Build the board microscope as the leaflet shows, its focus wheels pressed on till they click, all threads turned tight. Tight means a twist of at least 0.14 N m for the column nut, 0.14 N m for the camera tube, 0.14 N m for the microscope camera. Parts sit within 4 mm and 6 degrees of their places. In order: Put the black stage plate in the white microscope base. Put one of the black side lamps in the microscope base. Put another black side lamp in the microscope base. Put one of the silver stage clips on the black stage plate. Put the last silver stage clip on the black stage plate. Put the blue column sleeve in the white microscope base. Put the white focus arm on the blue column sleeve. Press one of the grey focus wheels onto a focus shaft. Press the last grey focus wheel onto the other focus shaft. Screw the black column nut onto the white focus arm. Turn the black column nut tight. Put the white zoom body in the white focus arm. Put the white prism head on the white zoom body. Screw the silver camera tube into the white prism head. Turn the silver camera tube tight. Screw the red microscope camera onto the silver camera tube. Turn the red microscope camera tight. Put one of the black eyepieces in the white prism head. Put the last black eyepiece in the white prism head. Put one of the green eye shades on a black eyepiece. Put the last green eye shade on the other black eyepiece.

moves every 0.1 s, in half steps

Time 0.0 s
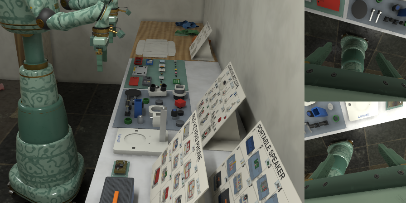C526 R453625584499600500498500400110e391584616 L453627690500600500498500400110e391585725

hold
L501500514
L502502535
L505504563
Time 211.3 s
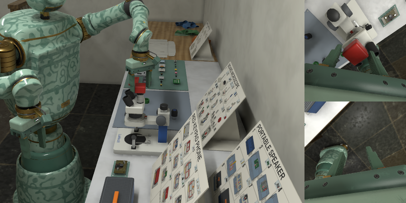C526 R418650463500600500455500411053e348607476 L494642565501600500424501435065e484573636

L500498500498392499500e498498499
L502500501500396500500e497496500
L500498503500416500500e496492499
L499498502500442500471e502502501
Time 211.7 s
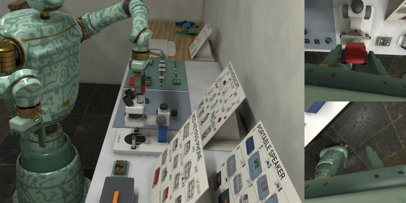C526 R418650463500600500455500411053e348607476 L495642566501600501483501401065e484572636

L499500502498468499500
hold
L500498500500500500500
hold
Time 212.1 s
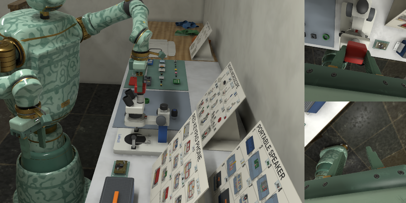C526 R418650463500600500455500411053e348607476 L494642565501600500492500400043e484572636

L499498502500500500492
hold
hold
L500498500500546500505
L500500500500590500500
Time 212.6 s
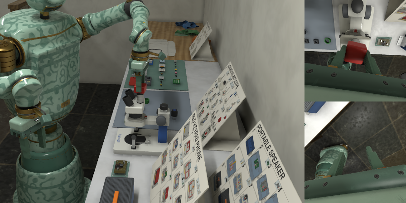C526 R418650463500600500455500411053e348607476 L494642565501600500469500405043e485573636

L499500502500606500500
L499500502501608498500
L499500502501608498500
L500500500503608500500
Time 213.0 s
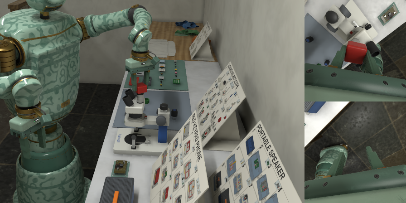C526 R418650463500600500455500411053e348607476 L494642565501600500410501457044e489582638

L500500500502606501500
L499500502500608500500
L499500502501608498500
L499500502501608498500
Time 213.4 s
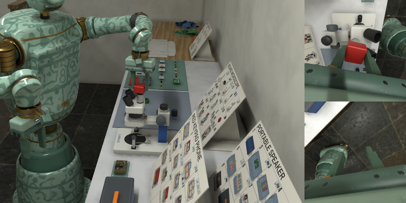C526 R418650463500600500455500411053e348607476 L494642565501600500406501535044e491590638

L499500502501606498500
L499500502501608498500
L500500500501608498500
L500500500500606500500
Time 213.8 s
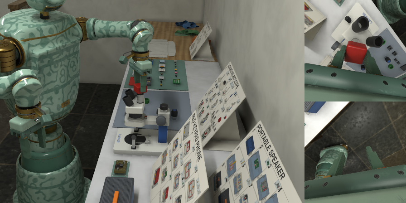C526 R418650463500600500455500411053e348607476 L494642565500600500461500592044e492598637

L500500503500606500500
L499500502500608500500
L499500502501608498500
L500500500501608498500e497540487
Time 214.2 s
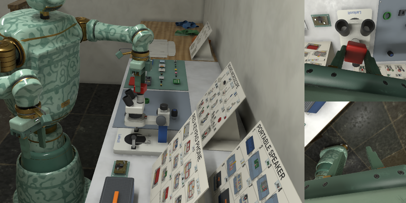C526 R418650463500600500455500411053e348607476 L494642565500600500540500592044e492605636

L500500500500608500500e498530493
L500500500500608500500e498514496
L499500502500606500500e500504500
L499500502500602500500e502498501
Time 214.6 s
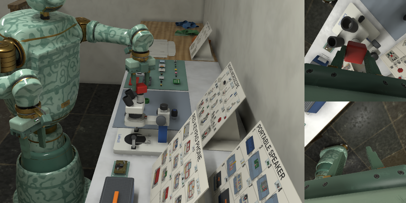C526 R418650463500600500455500411053e348607476 L494642566500600500594500534044e492609634

L500498500500584500500
L500498500500562500500e498502499
L500498500500550500500e500494500
L499498502500544500500
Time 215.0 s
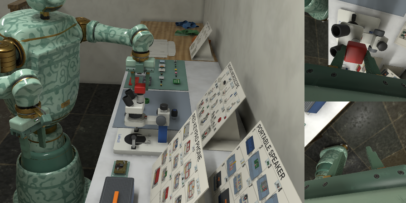C526 R418650463500600500455500411053e348607476 L494642565500600500599500490044e492609634

L499498502500528500500
L500500500500512500505
hold
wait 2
L499500502
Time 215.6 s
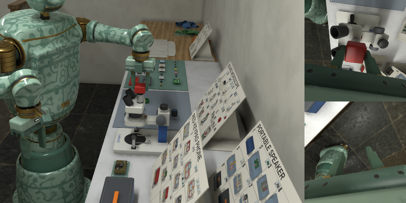C526 R418650463500600500455500411053e348607476 L494642565500600500599500483045e492609634

hold
hold
L500500500500504500520
hold
hold
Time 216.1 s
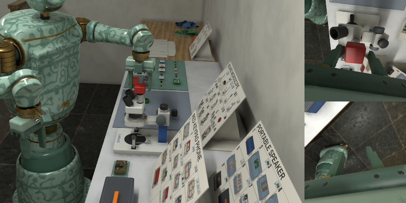C526 R418650463500600500455500411053e348607476 L494642565500600500598500482065e492609634

L499498502
L499488502
L499472502
L499458504
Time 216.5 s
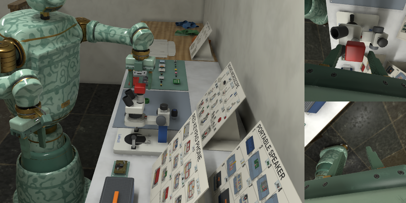C526 R419650463500600500455500411053e348607476 L494639566500600500598500481065e492607634

L504448508498498499500
L512456523498492496500e506452528
L521480543497486495500e514468553
L532512565494476492500
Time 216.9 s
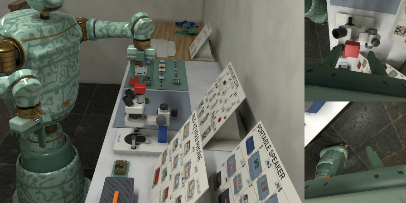C526 R418650463500600500455500411053e348607476 L497631570503600499599497487065e493599640

L542542581490462490500
L547560588486454489494
L547570585484450487500
L546576583483450489492
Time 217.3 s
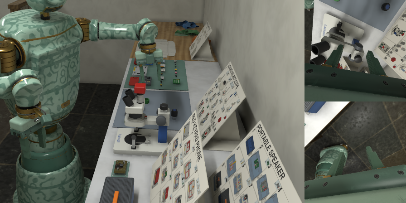C526 R419650463500600500455500411053e348607476 L505641586511599492598490515059e496609662

L547580582480450489500
L546582579480452489495
L546584579478452489500
L545584575476452491500
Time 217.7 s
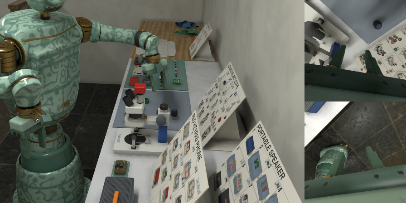C526 R418650463500600500455500411053e348607476 L517661605525595483582488556047e491623684

L546586573475452493500
L547588566475456493500
L546588561477462494500
L542580547481472495500
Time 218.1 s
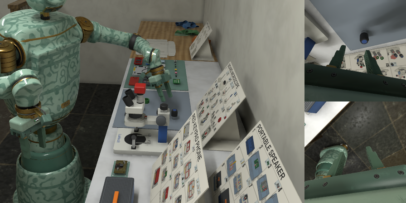C526 R418650463500600500455500411053e348607476 L527680620536590477559497581047e481632700

L531566528490486497500
L520544511496494499500
L509518502498498499500
L502504501
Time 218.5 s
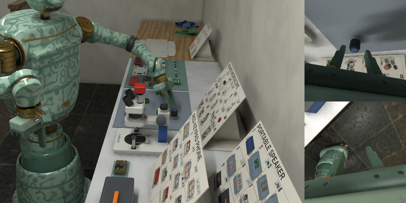C526 R419650463500600500455500411053e348607476 L532691624539589475553501585047e478635702

hold
hold
L504508495
L509518492
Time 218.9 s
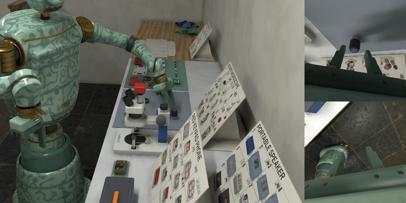C526 R418650463500600500455500411053e348607476 L532691624539588475553500585047e478635702

L513530490
L516536490
L512530492
L508518494
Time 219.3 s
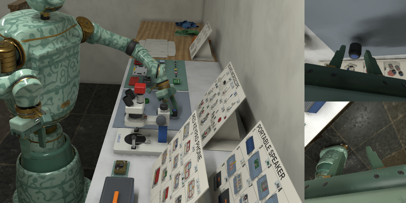C526 R419650463500600500455500411053e348607476 L535698621539589475553501585047e479639698

L504510498
L503506500
hold
hold
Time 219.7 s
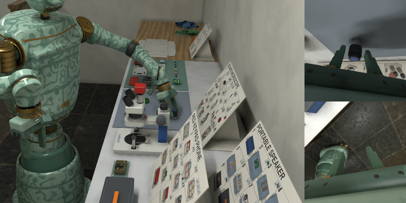C526 R418650463500600500455500411053e348607476 L536700621539589475553500585047e479640697

L497498500500500500460
L499498502500500500460
L500500500500500500469
hold
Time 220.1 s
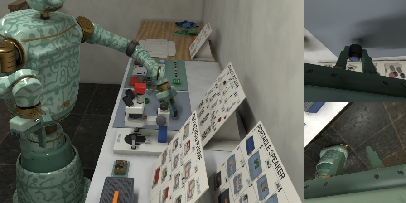C526 R418650463500600500455500411053e348607476 L536700621539589475553500585030e479640697

hold
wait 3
L497476500
L493450499501504498500
L481420498503514497500
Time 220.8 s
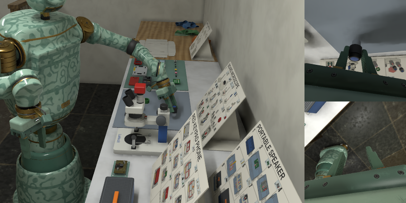C526 R419650463500600500455500411053e348607476 L535693621539588475555499583031e479638698

L467402493505524497500
L447396485508534494500
L431398477510540490500
L420404471512544489500
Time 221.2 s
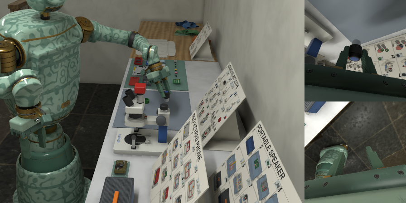C526 R418650463500600500455500411053e348607476 L522671617538587470574490566031e480629703

L414412466510546490500
L409420457510546490500
L407424450512546489500
L407428443510546488500
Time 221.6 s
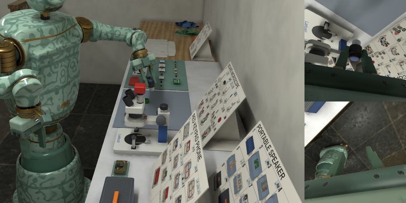C526 R418650463500600500455500411053e348607476 L503654608534587465591479537031e484623699

L408432435509544486500
L412436428509544486500
L415440421507546485500
L420446412508546484500
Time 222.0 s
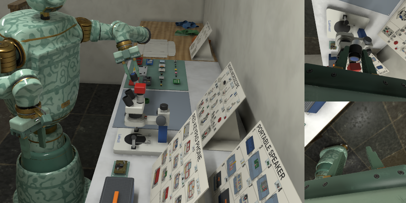C526 R419650463500600500455500411053e348607476 L485641592531586459594467504031e493617681

L426450404508544484500
L438460395505542484500e511476372
L452472394504540485500e498494379
L473490403503530487500e490512399
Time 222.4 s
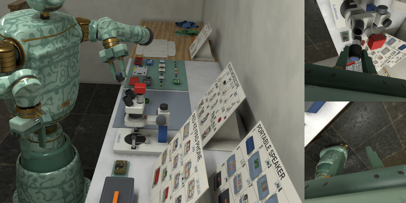C526 R418650463500600500455500411053e348607476 L473633570528585455587457474031e496610654

L493510420500520490500e487530427
L510530444499512494500
L521538468498506499500
L516528487
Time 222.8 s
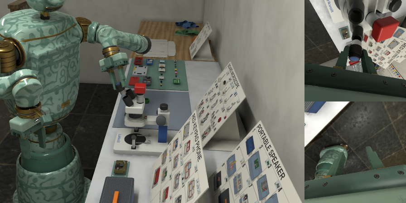C526 R419650463500600500455500411053e348607476 L475640559527584453583455467031e493618644

hold
L502500501
L502498501500500500500
hold
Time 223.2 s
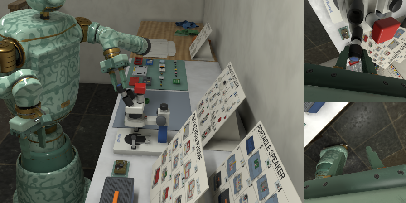C526 R418650463500600500455500411053e348607476 L475640559527584453583454467031e493620644

L499500502
L502504501
L503508500
L504508501
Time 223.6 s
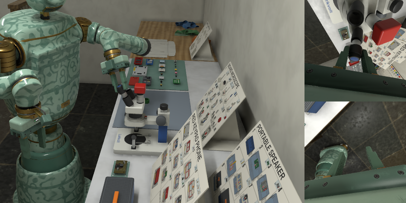C526 R418650463500600500455500411053e348607476 L476641558527584453583455467031e493620644

L503506500
L503504500
L502502501
hold
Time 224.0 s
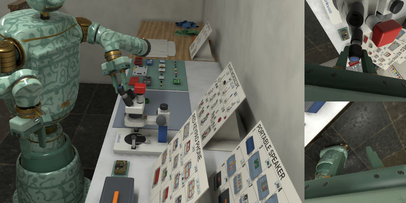C526 R418650463500600500455500411053e348607476 L476642558527584453583455467031e493622645

hold
L500500500
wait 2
L502506501
L506512502
L507514501
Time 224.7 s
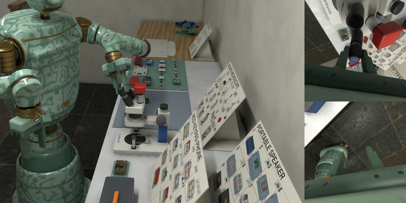C526 R418650463500600500455500411053e348607476 L477644558527584453583455467031e493623645

L507512501
L506508499
L503504500
hold
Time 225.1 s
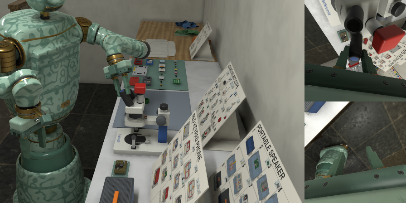C526 R418650463500600500455500411053e348607476 L478646558527584452583455467031e492625646

hold
L501500498
hold
L504500498
hold
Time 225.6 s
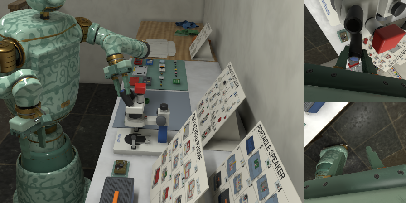C526 R418650463500600500455500411053e348607476 L479646558527584453583455467031e492625646

hold
L503500500
L502500501
hold
L499500502
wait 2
L500500500500500500512
hold
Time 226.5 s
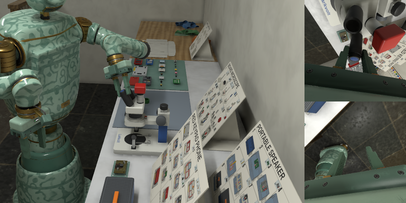C526 R418650463500600500455500411053e348607476 L479646558527584453583454467043e492625646

hold
L499498502
L498490506
L493478512
